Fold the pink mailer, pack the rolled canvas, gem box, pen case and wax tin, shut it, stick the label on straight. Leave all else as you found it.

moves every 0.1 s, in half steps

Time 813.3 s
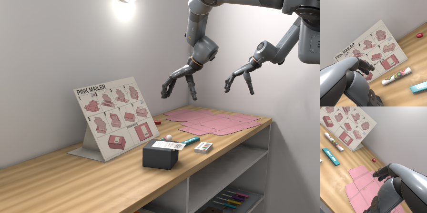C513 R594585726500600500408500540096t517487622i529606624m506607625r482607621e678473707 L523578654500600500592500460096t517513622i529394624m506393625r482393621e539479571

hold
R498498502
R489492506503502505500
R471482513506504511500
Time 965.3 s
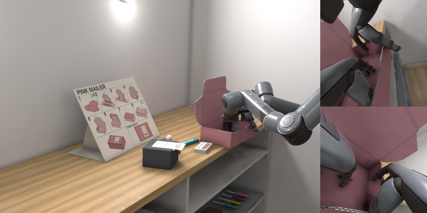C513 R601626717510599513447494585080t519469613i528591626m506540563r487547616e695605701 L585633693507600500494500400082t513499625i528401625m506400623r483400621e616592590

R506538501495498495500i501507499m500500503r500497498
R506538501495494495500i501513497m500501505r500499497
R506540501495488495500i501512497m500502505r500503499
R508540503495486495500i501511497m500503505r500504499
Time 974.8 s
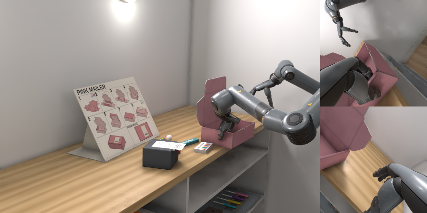C513 R627608757497600502408497540096t517487622i529606623m506607625r482606621e732598734 L571626677478594527439508422007t516468624i524444625m506444625r487444621e615587575

Lt503476491i499512495m500505497r500504499
Lm500506497r500504498
Li499513495r500505498
Lm500507498
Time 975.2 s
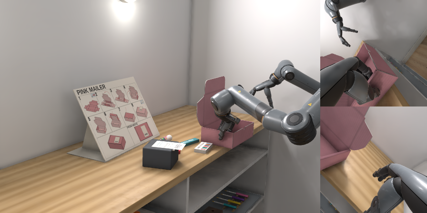C513 R627608757497600502408497540096t517487622i529606623m506607625r482606621e732598734 L571626677478594527438508422004t517465623i524444625m506444624r487445621e615587575

Lr500504499
hold
hold
hold
hold
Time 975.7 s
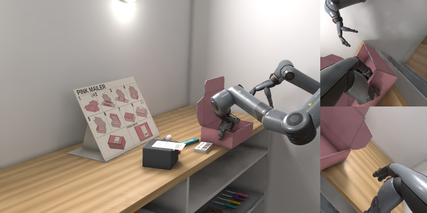C513 R627608757497600502408497540096t517487622i529606623m506607625r482606621e732598734 L571626677478594527438508422004t517465623i524445625m506445625r487445621e615587575

L508498514500498500500
L522498534500494500500
L519498550500492500500
L505498554500494500500
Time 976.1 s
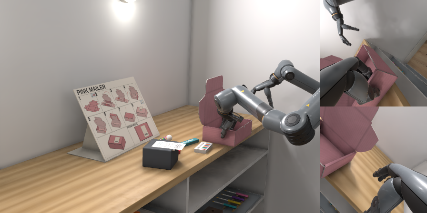C513 R627608757497600502408497540096t517487622i529606623m506607625r482606621e732598734 L574625684477594526442508419004t517465623i524444625m506445625r487446621e615588578

L483498552
L463500550
L455500549
L453498546
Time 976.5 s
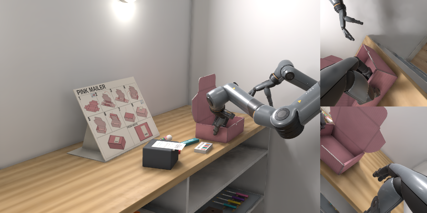C513 R627608757497600502408497540096t517487622i529606623m506607625r482606621e732598734 L566625695477594526442508419004t517465623i524445625m506445625r487446621e610586590

L467498535
L487498516
hold
L501500496
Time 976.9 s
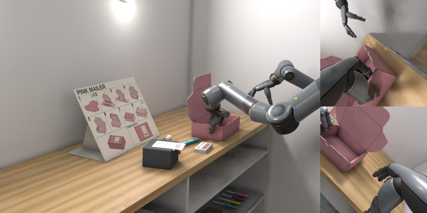C513 R627608758497600502408497540096t517487622i529606623m506607625r482606621e732598734 L563625699477594526442508419004t517465623i524444625m506445625r487446621e608584596

hold
hold
hold
hold
hold
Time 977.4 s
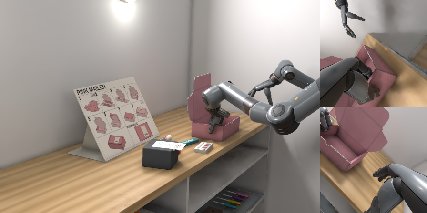C513 R627608757497600502408497540096t517487622i529606623m506607625r482606621e732598734 L563625698476594526442508419004t517465623i524444625m506445625r487446621e608585596

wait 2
Lt502481493i499511495m500505497
Lt501492498i500505498m500502499r500501499
R500500500 Lt500501500i500499500m500499500r500499500
Lt500501500i500499500m500499500
Lt500502500i500498500m500498500r500498500
Lt500502500i500498500m500498500r500497500
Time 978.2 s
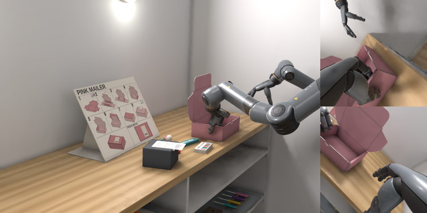C513 R627608758497600502408497540096t517487622i529606623m506607625r482606621e732598734 L563625698476594526442508419008t517468624i524442625m506443625r487444621e608585596

Lt500504500i500495500m500495500r500495500
Lt500509500i501490500m500489500r499489500
Lt500513500i501485500m500487500r499485500
Lt500516500i502483500m500487500r498482500
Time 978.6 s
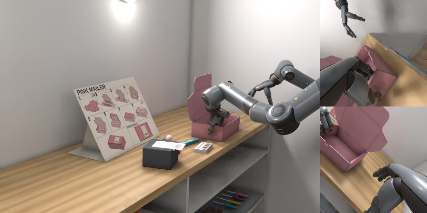C513 R627608758497600502408497540096t517487622i529606623m506607625r482606621e732598734 L563625698476594526442508419026t517476624i525433625m506433625r486434621e608585596

Li501487500m500486500
Lt500506500r499491500
hold
hold
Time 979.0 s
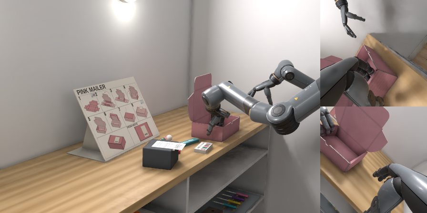C513 R627608758497600502408497540096t517487622i529606623m506607625r482606621e732598734 L563625698476594526442508419050t517487624i527420625m506420625r484419621e608585596

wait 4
L500498500
L500484500
L500464500
L501438496500496498500
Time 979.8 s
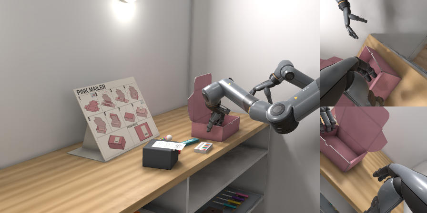C513 R627608758497600502408497540096t517487622i529606623m506607625r482606621e732598734 L563620698477594526442508419050t517487624i527420625m506420625r484419621e607584595

L500420490500490498500
L499436473499474494500
L500470455500458488500
L500492443501450486500
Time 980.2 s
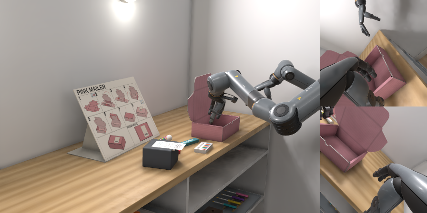C513 R627608758497600501408497540096t517487622i529606623m506607625r482606621e732598734 L562609693477595522459510409050t517487624i527420625m506420625r484419621e607583588

L498498441501446486500
L498498443501446486500
L500498443501448486500e540526460
L500500443499448486500
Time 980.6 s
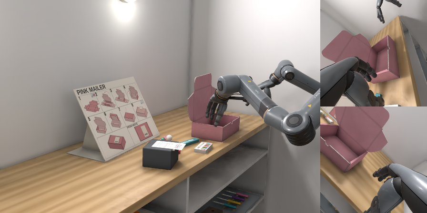C513 R627608758497600502408497540096t517487622i529606623m506607625r482606621e732598734 L562609678481597512504513401050t517487624i527420625m506420625r484419621e615588577

L498500443499446486500
L498498443501446486500
L498498443501446486500
L498498443499446486500
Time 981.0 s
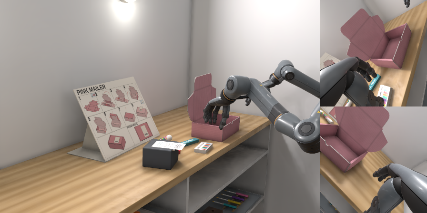C513 R627608757497600502408497540096t517487622i529606623m506607625r482606621e732598733 L562608665488599506545511411050t517487624i527420625m506420625r484419621e623592571

L498498443499448486500
L498498443499448486500
L498498445499448486500
L499500463500464490500
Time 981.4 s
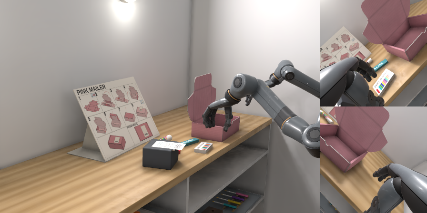C513 R627608757497600502408497540096t517487622i529606623m506607625r482606621e732598733 L562608653497600503576504435050t517487624i527420625m506420625r484419621e630596568

L501500486
hold
hold
hold
hold
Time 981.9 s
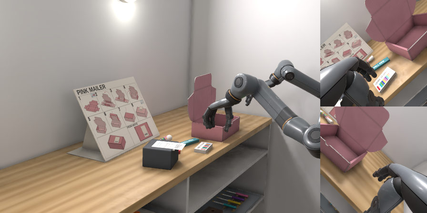C513 R627608758497600502408497540096t517487622i529606623m506607625r482606621e732598733 L562608652498600503577504437050t517487624i527420625m506420625r484419621e630596568

hold
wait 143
Re494508489
Re484520475
Re478524466
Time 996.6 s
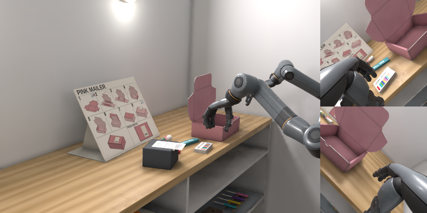C513 R627608758497600502408496539096t517487622i529606623m506607625r482606621e730600731 L562608652497600502577503437050t517487624i527420625m506420625r484419621e630596568

R500500500e483518472
Re492508486
hold
hold
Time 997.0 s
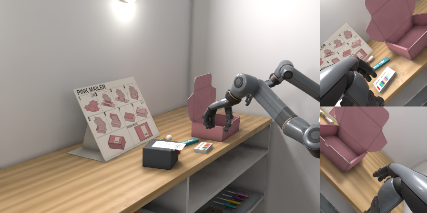C513 R627608757497600502408497539096t517487622i529606623m506607625r482606621e728602727 L562608652498600502577503437050t517487624i527420625m506420625r484419621e630596568

L500500500
hold
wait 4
B503500500
B514500500
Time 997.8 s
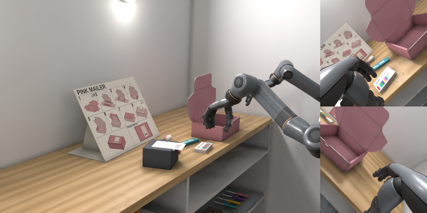C513 R627608758497600502408497539096t517487622i529606623m506607625r482606621e727602727 L562608652497600502577503437050t517487624i527420625m506420625r484419621e630596568

B530500500
B543500499
B552500499
B554500499
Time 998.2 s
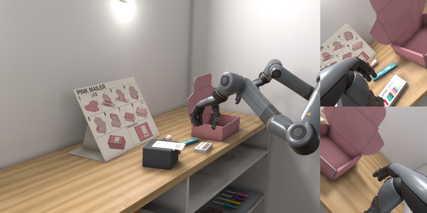C513 R612608767497600502408496540096t517487622i529606623m506607625r482606621e713602736 L547608661497600503577504437050t517487624i527420625m506420625r484419621e616596577

B550500499
B540500500
B526500500
hold
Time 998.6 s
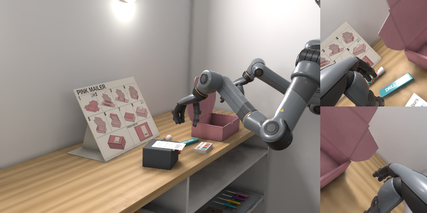C513 R596609776497600501408497540096t517487622i529606623m506607625r482607621e698602745 L531609671498600502577503436050t517487624i527420625m506420625r484419621e600596587

hold
hold
hold
hold
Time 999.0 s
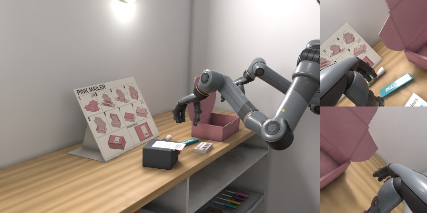C513 R598608776497600502408496540096t517487622i529606623m506607625r482607621e698602745 L533608670497600503577504436050t517487624i527420625m506420625r484419621e600596586

hold
hold
hold
hold
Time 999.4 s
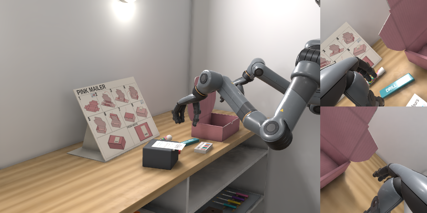C513 R597608776497600502408497540096t517487622i529606623m506607625r482607621e698602745 L532608671498600502577503436050t517487624i527420625m506420625r484419621e600596587

hold
hold
hold
hold
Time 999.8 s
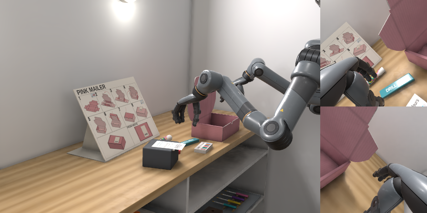C513 R597608776497600502408497540096t517487622i529606623m506607625r482607621e698602745 L532608671498600502577503436050t517487624i527420625m506420625r484419621e600596587

hold
hold
hold
hold
hold
